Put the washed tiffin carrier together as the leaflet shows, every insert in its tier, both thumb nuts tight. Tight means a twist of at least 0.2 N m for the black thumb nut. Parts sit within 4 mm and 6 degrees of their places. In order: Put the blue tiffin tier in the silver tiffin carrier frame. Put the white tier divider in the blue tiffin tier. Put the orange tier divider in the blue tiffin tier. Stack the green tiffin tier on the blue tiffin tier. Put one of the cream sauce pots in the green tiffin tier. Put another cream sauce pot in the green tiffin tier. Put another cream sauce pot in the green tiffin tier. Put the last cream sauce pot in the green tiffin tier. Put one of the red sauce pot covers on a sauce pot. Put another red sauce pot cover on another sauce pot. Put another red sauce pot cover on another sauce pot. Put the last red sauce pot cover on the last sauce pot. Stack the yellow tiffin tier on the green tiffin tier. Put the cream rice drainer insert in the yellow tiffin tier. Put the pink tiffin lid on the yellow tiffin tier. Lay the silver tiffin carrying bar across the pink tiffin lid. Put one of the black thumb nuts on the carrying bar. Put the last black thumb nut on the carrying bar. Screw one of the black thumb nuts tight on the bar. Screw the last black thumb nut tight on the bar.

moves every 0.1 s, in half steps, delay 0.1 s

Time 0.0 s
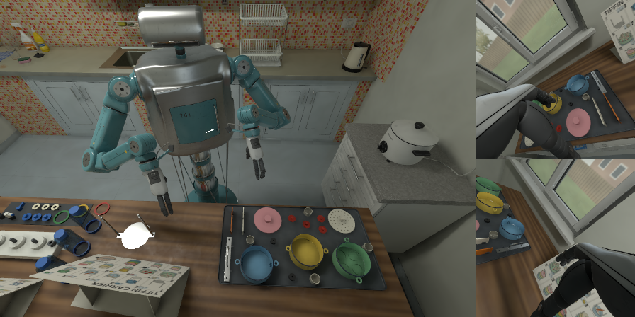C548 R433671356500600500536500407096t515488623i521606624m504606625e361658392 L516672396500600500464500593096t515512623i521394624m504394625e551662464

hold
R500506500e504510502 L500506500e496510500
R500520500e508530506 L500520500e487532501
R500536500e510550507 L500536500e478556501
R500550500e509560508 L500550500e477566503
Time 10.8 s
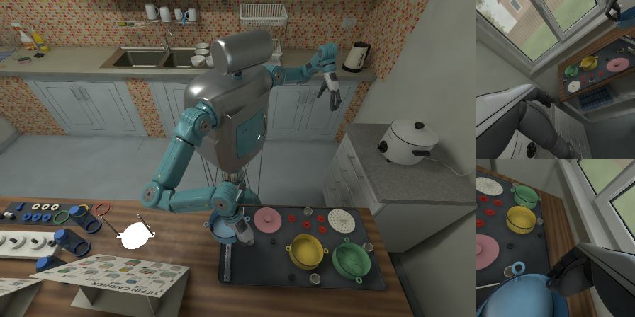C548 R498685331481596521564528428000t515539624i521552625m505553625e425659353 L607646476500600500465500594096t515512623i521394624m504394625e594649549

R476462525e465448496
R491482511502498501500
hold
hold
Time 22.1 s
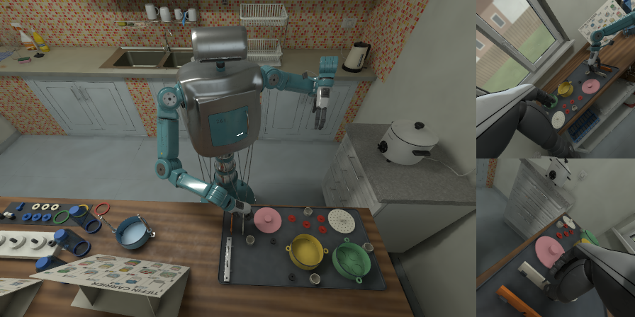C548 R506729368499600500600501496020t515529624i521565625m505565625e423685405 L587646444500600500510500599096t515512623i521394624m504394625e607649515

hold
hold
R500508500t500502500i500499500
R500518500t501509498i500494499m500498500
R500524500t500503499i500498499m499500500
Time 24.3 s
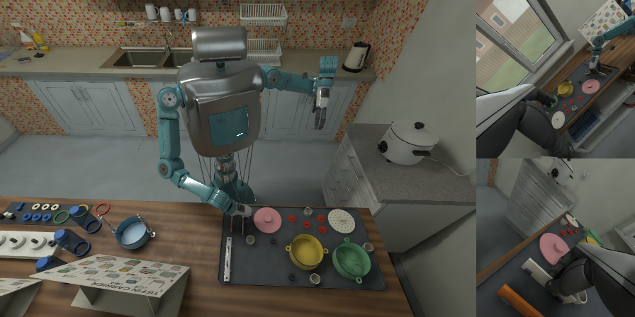C548 R506736368499600500600501496002t515537625i521554626m504553626e424686407 L587646444500600500510500599096t515512623i521394624m504394625e607649515

Rt502519493i499489496m500496497
Rt502517493
R500488500i499488495m500494497
R500466500
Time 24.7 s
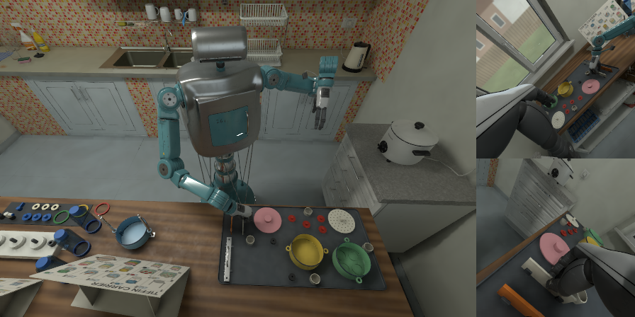C548 R506736368499600500600501496000t515540624i521553625m504554625e424686407 L587646444500600500510500599096t515512623i521394624m504394625e607649515

R489446500500504500500t502516494
R469436502500510500500e469498502
R439444504500520500500
R412466507500530500500
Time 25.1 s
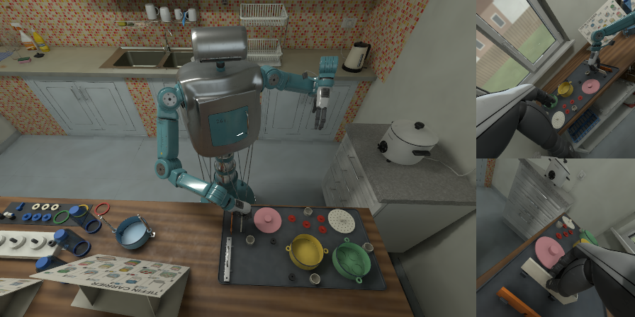C548 R503727368499600500600501492000t515540624i521553625m504554625e420685406 L587646444500600500510500599096t515512623i521394624m504394625e607649515

R394482508500536500500
R388486508500538500500
R388486508502540501500
R388486508502540501500
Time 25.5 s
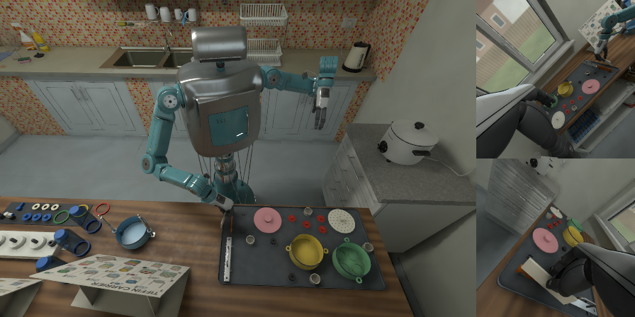C548 R479721370500600500594500465000t515540624i521553625m504554625e395685417 L587646444500600500510500599096t515512623i521394624m504394625e607649515

R389486508500538500500
R389486508500538500500e416470563
R388486508500538500500e423466567
R388486508502538501500e430460570
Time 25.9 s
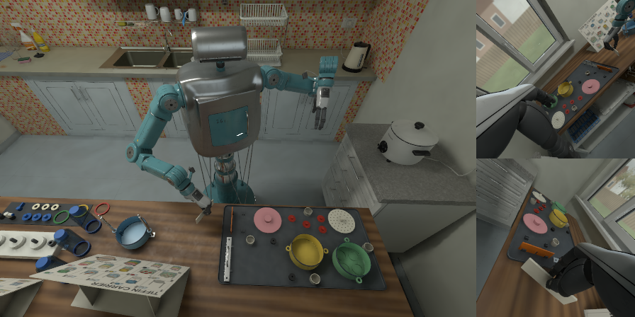C548 R459718371500600500582500443000t515540624i521553625m504554625e381680426 L587646444500600500510500599096t515512623i521394624m504394625e607649515

R388486508502538501500
R387486509501540503500
R389486510499540502500
R388486508499538502500
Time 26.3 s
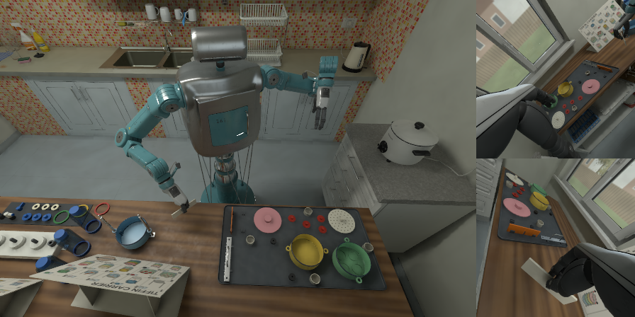C548 R435715373500600501563500422000t515540624i521553625m504554625e368671441 L587646444500600500510500599096t515512623i521394624m504394625e607649515

R388488508500538500500
R387488509502540501500
R387486509501540503500
R386486507501540503500
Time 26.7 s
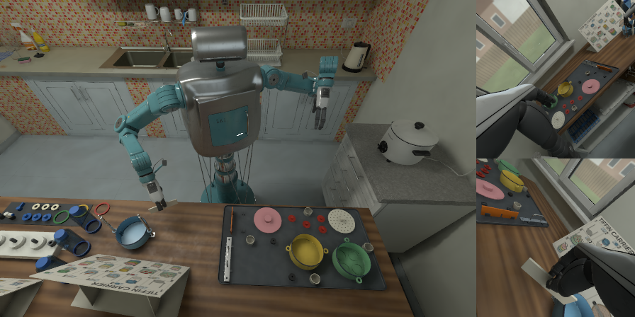C548 R412712374501600500539500408000t515540624i521553625m504554625e364666458 L587646444500600500510500599096t515512623i521394624m504394625e607649515

R386488500499538502500
R388488491500538500500
R407490464502532501500
R435494428502522501500
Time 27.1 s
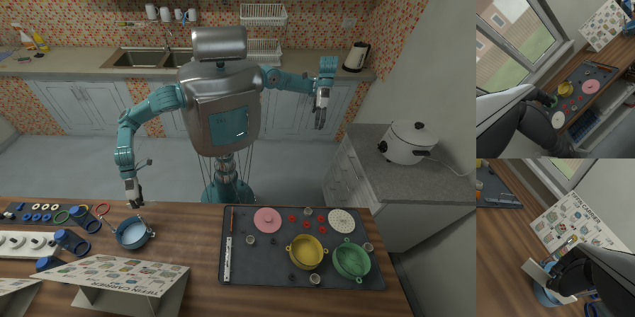C548 R386708374501600501509500400000t515540624i521553625m504554625e365665466 L587646444500600500510500599096t515512623i521394624m504394625e607649515

R464510408499512502500
R487534409499506502500t501516494
R499552432
R502558461
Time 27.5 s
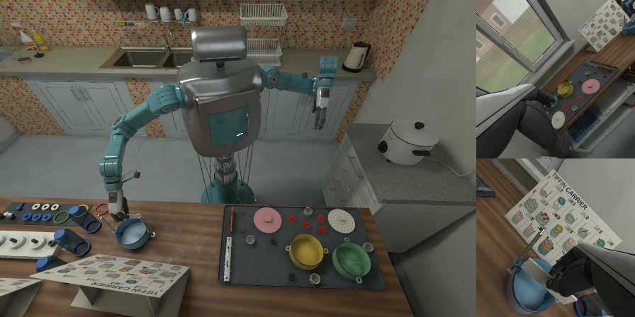C548 R379711358501600501501501400000t515540624i521553625m504554625e363665453 L587646443500600500510500599096t515512623i521394624m504394625e607649515

R502548486
hold
R502506501
hold
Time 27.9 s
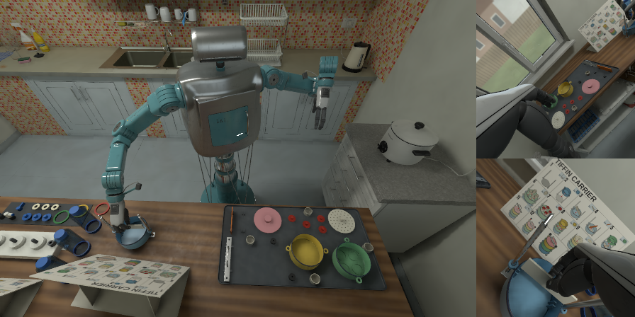C548 R379720353500600501501501400000t515540624i521553625m504554625e365668448 L587646444500600500510500599096t515512623i521394624m504394625e607649515

hold
R500506500495502498500
R499516502490502498500
R499528502493502497500
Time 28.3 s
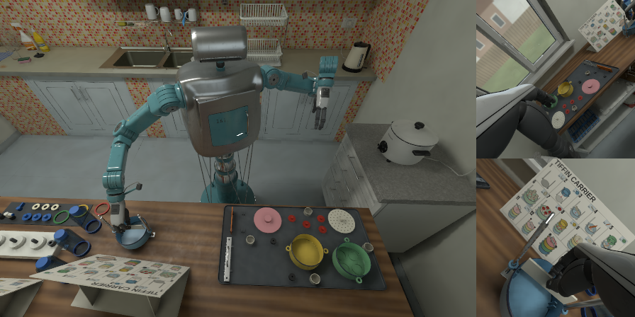C548 R379721353501600498500498400000t515540624i521553625m504554625e365668448 L587646444500600500510500599096t515512623i521394624m504394625e607649515

R500534500
R501524498
hold
hold
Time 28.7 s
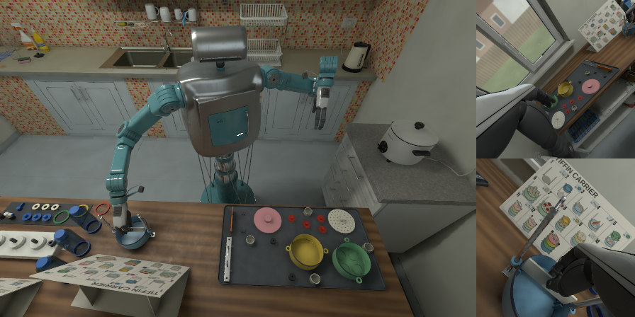C548 R379726353502600496499496400000t515540624i521553625m504554625e367671450 L587646444500600500510500599096t515512623i521394624m504394625e607649515

hold
R500504500499500502500
R500508500
R499510502
R500508500
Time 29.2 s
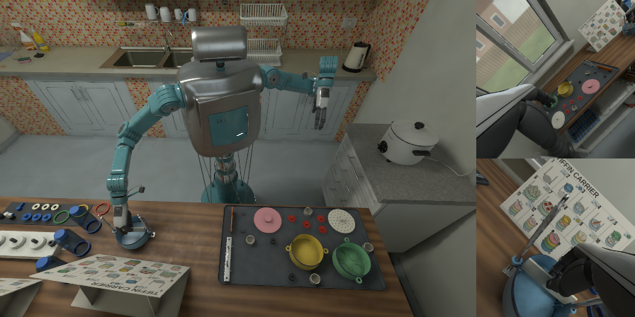C548 R379727353501600496499496400000t515540624i521553625m504554625e368672450 L587646444500600500510500599096t515512623i521394624m504394625e607649515

R500506500
hold
hold
hold
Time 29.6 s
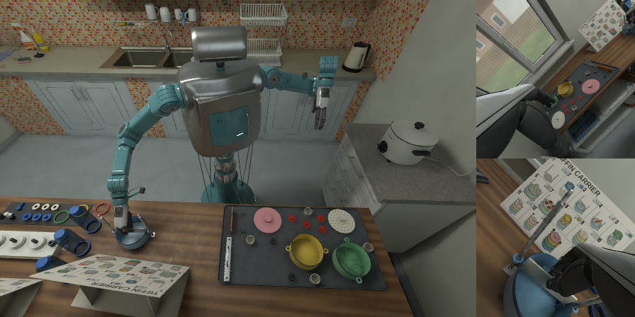C548 R379728353501600496499496400000t515540624i521553625m504554625e368672450 L587646444500600500510500599096t515512623i521394624m504394625e607649515

R500510500
R500520500
R500526500
R502524501
R500520500
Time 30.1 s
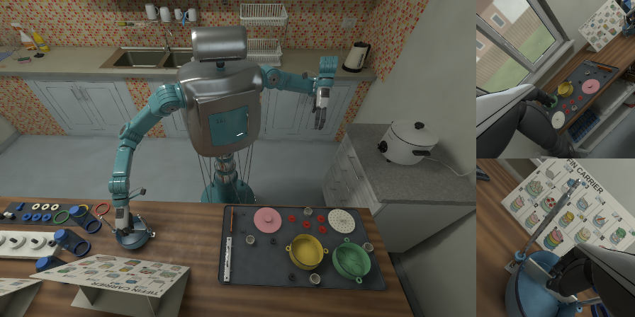C548 R379732353501600496499496400000t515540624i521553625m504554625e369673450 L587646444500600500510500599096t515512623i521394624m504394625e607649515

R500516500
R500510500
hold
hold
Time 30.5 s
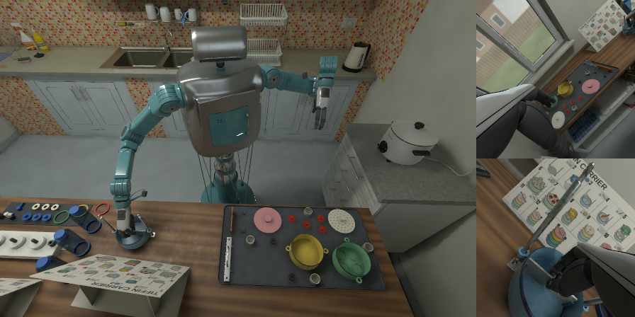C548 R379735353501600496499496400000t514540624i521553625m504554625e370674450 L587646444500600500510500599096t515512623i521394624m504394625e607649515

Rt500508498i499494498m501497499
Rt501500500i500499500m500499500
Rt500499500i500501500m500501500
Rt500499500i500502500m500502500
Rt500499500i500502500m500503500
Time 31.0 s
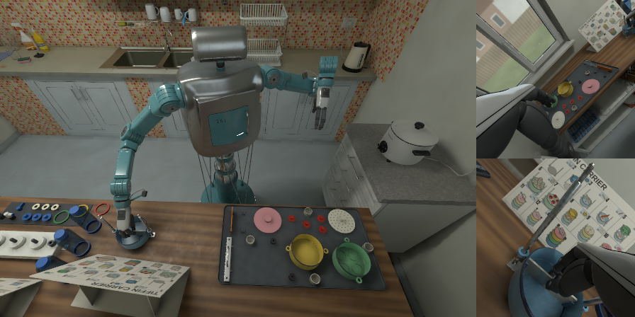C548 R379735353501600496499496400001t514538625i521554626m504554625e370674450 L587646444500600500510500599096t515512623i521394624m504394625e607649515

Rt500498500i500503500m500503500
Rt500494500i500506500m500505500
Rt501495500
Rm500503500
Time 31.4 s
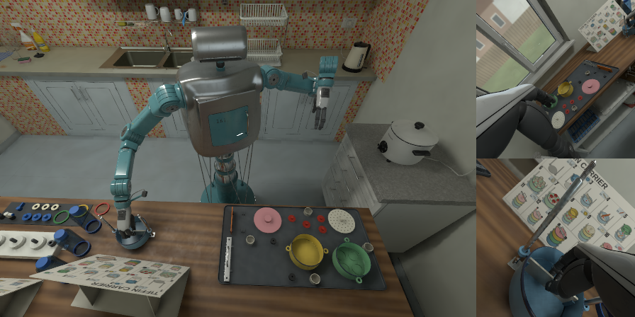C548 R379735353501600496499496400010t514534625i521559625m504559625e370675450 L587646444500600500510500599096t515512623i521394624m504394625e607649515

hold
R500486500
R500466500
R499440506
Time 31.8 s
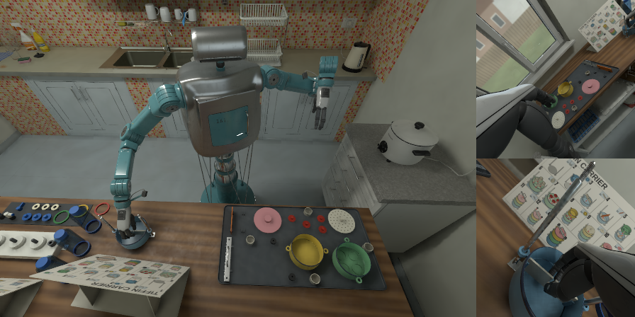C548 R379734353501600496499496400014t515532624i521561626m504561625e370674450 L587646444500600500510500599096t515512623i521394624m504394625e607649515

R500420520
R500422546
R500446574
R517474590500494500500
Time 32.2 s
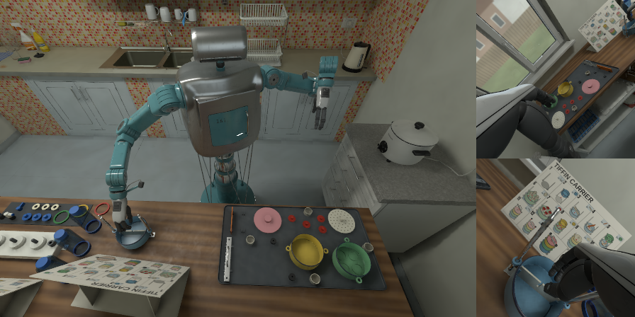C548 R379720357501600495500495400014t515532624i521561626m504561625e366669455 L587646444500600500510500599096t515512623i521394624m504394625e607649515

R542494588498484499500
R567506566497474501500
R583510539497466503500
R593512517495464502500
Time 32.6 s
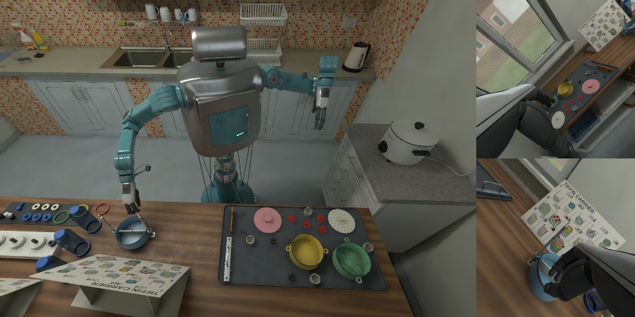C548 R389717375501600494513494401014t515532625i521561626m504561625e368667472 L587646444500600500510500599096t515512623i521394624m504394625e607649515

R596512505495462502500
R597512499497462503500
R597512499496462505500
R597512499496462505500
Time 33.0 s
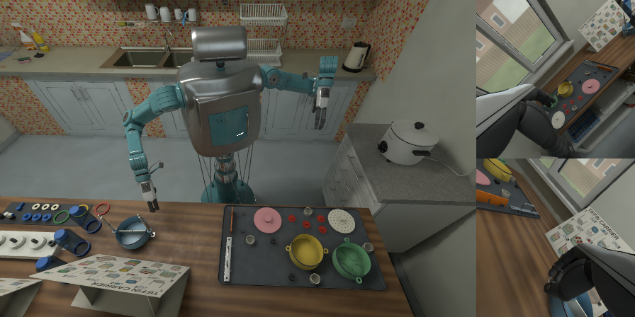C548 R407719376501600491536491407014t515532625i521561626m504561625e368668468 L587646444500600500510500599096t515512623i521394624m504394625e607649515

R597510499494462504500
R597510499494464504500
R596512500496464505500
R596512500496462505500
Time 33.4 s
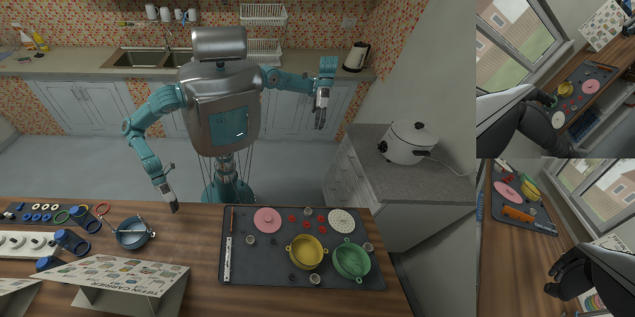C548 R427722376500599487560490421014t515532625i521561626m504561625e369672458 L587646444500600500510500599096t515512623i521394624m504394625e607649515

R594512500496462505500
R594510500496462505500
R597510499496462505500
R597510499497464507500e551536437
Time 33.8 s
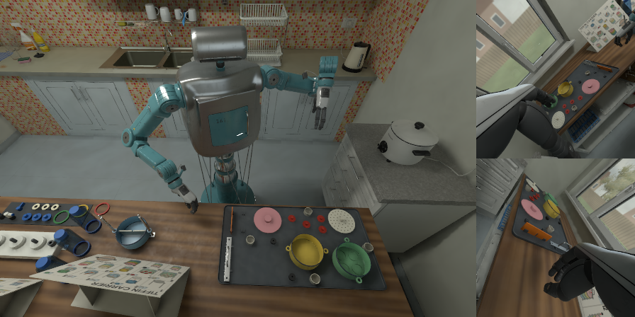C548 R447724376499599484580491440014t515532625i521561626m504561625e373678445 L587646444500600500510500599096t515512623i521394624m504394625e607649515

R597510499497464507500e559538441
R596510500495462507500
R596512500495462507500
R596510500497464507500
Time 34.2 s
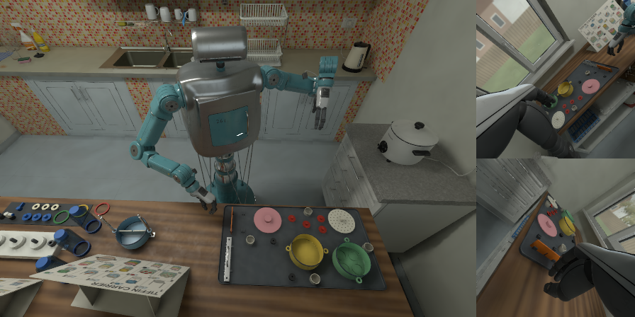C548 R467727376498598480593494464014t515532625i521561626m504561625e385685431 L587646444500600500510500599096t515512623i521394624m504394625e607649515

R597510499497464507500
R586508498497468507500
R567508501498474505500
R543504501498484504500
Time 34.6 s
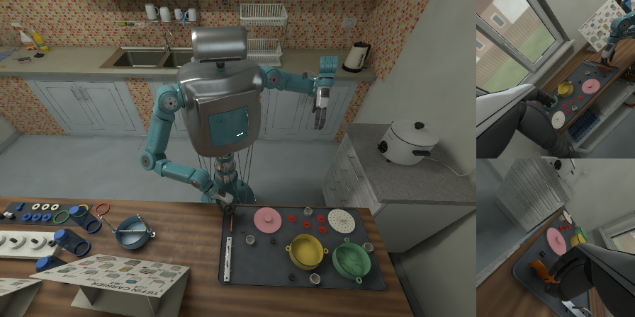C548 R487729375498597477599499489014t515532625i521561626m504561625e401689420 L587646444500600500510500599096t515512623i521394624m504394625e607649515

hold
R503500499
hold
hold
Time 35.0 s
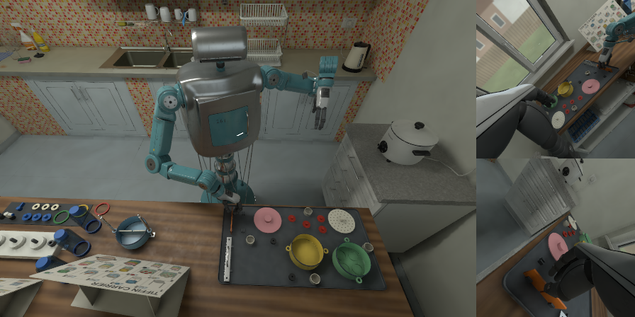C548 R492729376498597476600501496014t515532625i521561626m504561625e406689417 L587646444500600500510500599096t515512623i521394624m504394625e607649515

R500518500t500499500i500501500m500501500
R500534500
R500538500m500501500
R500530500
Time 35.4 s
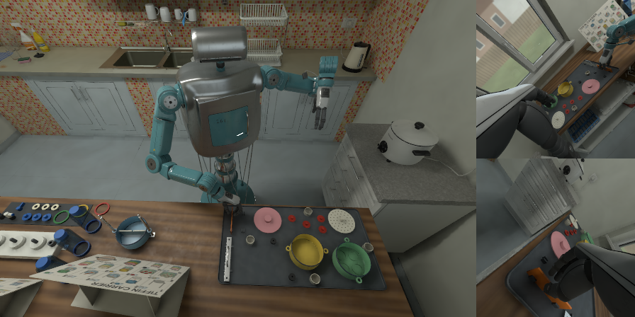C548 R492735375498597476600501496016t515531624i521562626m504562625e406690418 L587646444500600500510500599096t515512623i521394624m504394625e607649515

R500518500
hold
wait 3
Rt500503500i500496500m500497500
Rt500506500i500494500m500495500
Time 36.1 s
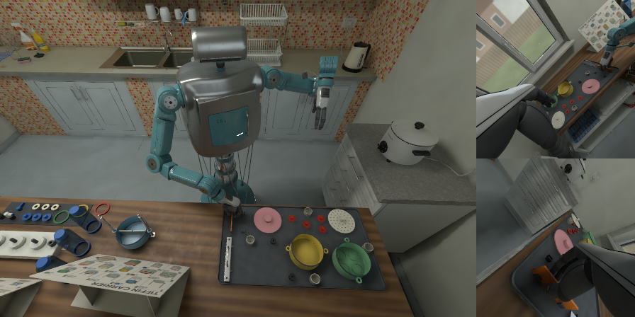C548 R492737375498597476600501496016t515531624i521562626m504562625e406690419 L587646444500600500510500599096t515512623i521394624m504394625e607649515

Ri500494500m500495500
Rt500505500i500494500m500495500
Rt500505500i500494500m500495500
Rt500505500i500495499m500495500
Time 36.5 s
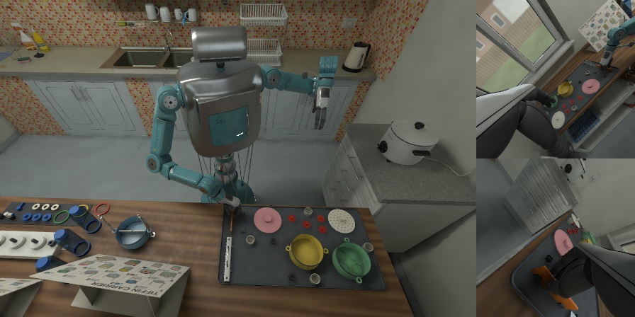C548 R492737375498597476600501496004t515537625i521556626m504557625e406690419 L587646444500600500510500599096t515512623i521394624m504394625e607649515

Rt500502500m500499500
Rt501508497i499493497m500499498
Rt501515494i499490496m501497498
Rt502518492i499487495m501495497
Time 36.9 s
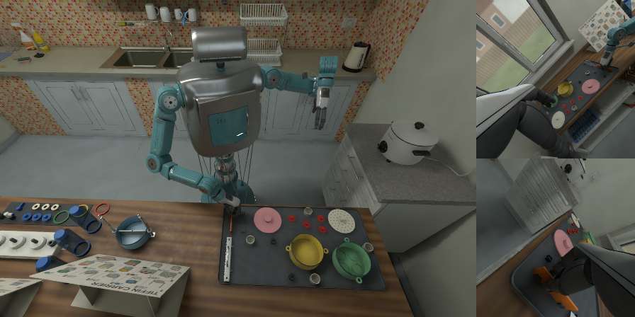C548 R492737375498597476600501496000t515539625i521553626m504554625e406690419 L587646444500600500510500599096t515512623i521394624m504394625e607649515

R500496500t502517493
R500478500i498486495m500494498
R498458499
R487444499502508496500
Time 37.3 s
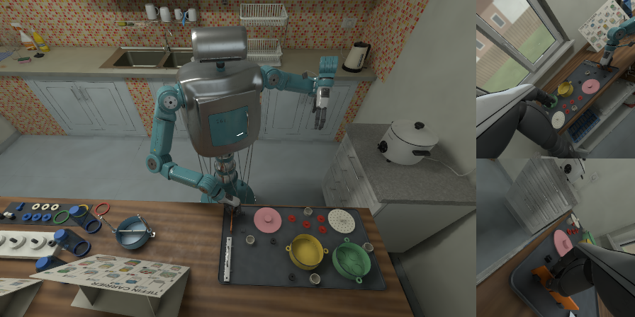C548 R492735375498597476600501496000t516540624i522553626m505554625e406690418 L587646444500600500510500599096t515512623i521394624m504394625e607649515

R475442498502518495500
R461458498503528493500e474502526
R455478498506534492500
R452490499506538492500
